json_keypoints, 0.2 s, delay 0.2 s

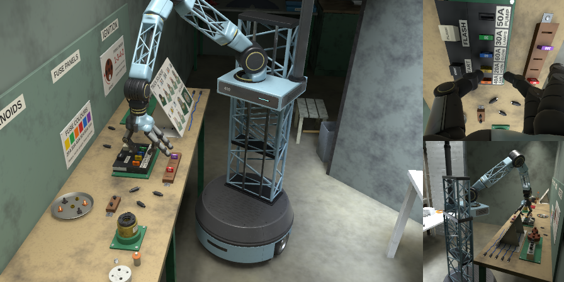R 693 -150 93, 0 0 -100, -48 88 0, 42, tips 0 -33 175, 30 117 163, 0 32 178, -30 120 161. Camera 1707 895 1003, -71 -48 -52, -57 82 2
{"arm": {"points": [693.1, -150.0, 213.3, 708.0, -177.1, 93.2, 678.3, -122.4, 93.3], "thumb": [0.0, -33.5, 175.4], "index": [30.3, 117.2, 163.4], "middle": [0.0, 32.1, 178.0], "ring": [-30.3, 119.9, 161.3]}}

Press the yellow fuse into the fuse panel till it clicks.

{"arm": {"points": [686.7, -138.4, 194.3, 701.3, -165.5, 74.2, 671.6, -110.8, 74.4], "thumb": [0.0, -34.4, 175.3], "index": [30.3, 124.3, 157.3], "middle": [0.0, 31.6, 177.9], "ring": [-30.3, 123.6, 157.5]}}
